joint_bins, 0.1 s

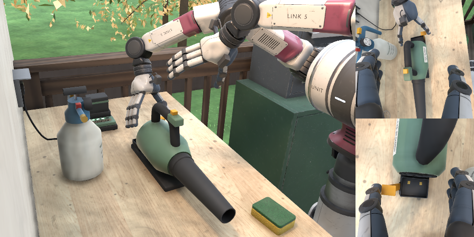R joints 131 6 -32 69 -131 80 121, 615 -345 118, 1 48 -88, 97 21 12, 126, tips 0 -76 145, 23 74 146, 0 74 147, -23 74 147. L joints 138 3 69 79 -45 -46 54, 549 -182 311, 25 -56 -79, -93 9 -37, 126, tips 0 76 145, 23 -74 147, 0 -74 147, -23 -74 146. Torso joints 199. Camera 971 577 607, -40 -81 -44, -90 42 4

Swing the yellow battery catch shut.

120 129 128 113 124 139 134 254 128 128 128 128 128 128 128 128 128 128 128 128 128 128 128 128 128 128 128 255 128 128 128 128 128 128 128 128 128 128 128 128 128
